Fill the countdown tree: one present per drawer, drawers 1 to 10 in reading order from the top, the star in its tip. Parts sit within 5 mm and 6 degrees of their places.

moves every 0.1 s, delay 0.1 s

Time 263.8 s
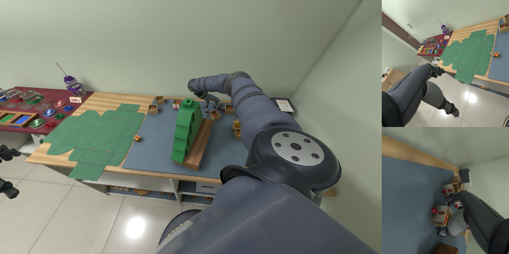C550 R537643400520586454592500540062t515508624i524585626m506585625r490541566l479539560e542563351 L397570277500600500566500425096t515512623i521394624m504394625r487393622l472396602e372531188 E458550

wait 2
Rt500509500i500492500m500492500
Rt500512500i500489500m500488500
Rt500511500i500489500m500489500
Rt500506499i500498499m500497499r500500499l500500499
Rt501517497i499495499m500494498r500500497l500500498
Rt502529493i499489498m500489496l500500497
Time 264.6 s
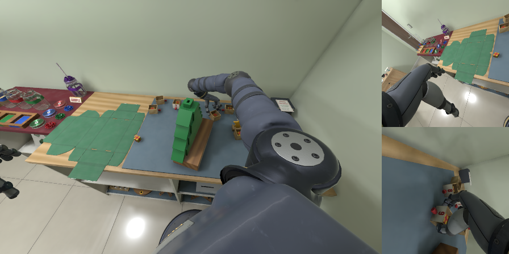C550 R537643400520586454592500540047t515515625i524577626m506577626r490540566l479539560e542563351 L397570277500600500566500425096t515512623i521394624m504394625r487393622l472396602e372531188 E458550

R500498499t502529493i499487498m499487496r500500497l501500497
R500495499t502530492i499483497m499483495r500500497
R499486499500499500500l501501497
R496475497500498500500r500500497
R492463494500496500500t502529492i498485497m500485496l500500498
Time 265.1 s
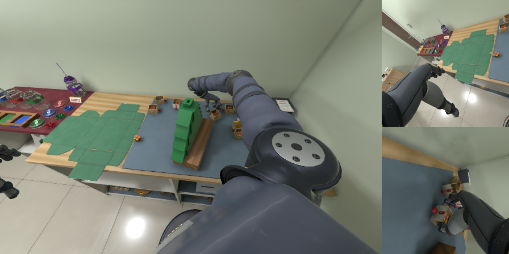C550 R537640400521586454591500541044t515518624i524577625m506577625r490540561l479539556e544561351 L397570277500600500566500425096t515512623i521394624m504394625r487393622l472396602e372531188 E458550

R488453491500494500500t502528493i498486497r500500497l500500498
R484447489500493500500t502527493m500486496l500500498
R481444489499493499500t502526494i499487498r499501498l500501498e508472498
R478444489499492499500t502525494m499487497e502471498
R476446489499491500500i499488498r499501499l500501499e497469498
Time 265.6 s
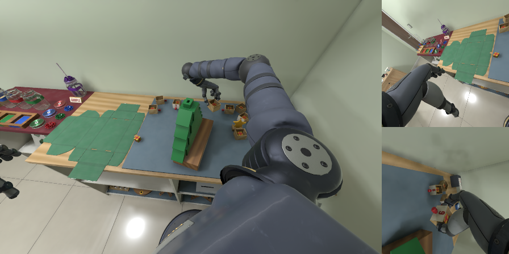C550 R529612395526586457586499552044t515517624i524577625m507577625r490541558l479540552e551545351 L397571277500600500566500425096t515512623i521394624m504394625r487393622l472396602e372532188 E458550

R473448489499491500500t501524495m499488497r500501499l500501499e489463497
R469449490500490500500t501523495e482458495
R465452490500489500500i499488498r500501499l500501499e477460493
R461455490499489500500e472465492
R456461490499488500500e468472492
